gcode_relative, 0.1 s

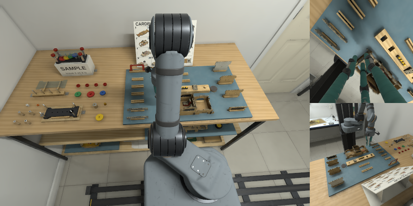R 473 102 114, 0 0 -100, 100 1 0, 28. Base. Camera 10 164 775, 54 -3 -84, -6 -100 0

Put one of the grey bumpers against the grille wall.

G91 G1 X-4.8 Y27.0 Z-6.8
